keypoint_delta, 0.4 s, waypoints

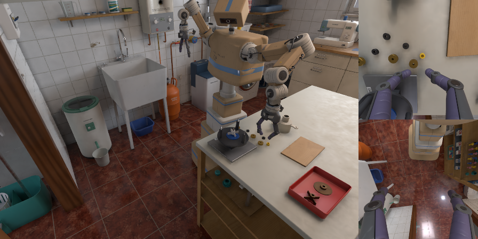R 20 367 1408, 0 100 0, 39 0 -92, 126, tips 0 -74 146, 0 74 147. L 405 628 791, -1 100 0, 58 1 -82, 29, tips 0 23 146, 0 -23 147. Base. Camera 702, -3 55 84, 100 5 0

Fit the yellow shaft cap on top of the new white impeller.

R500500500 L544528500504500494501501503i500500500 B500500500
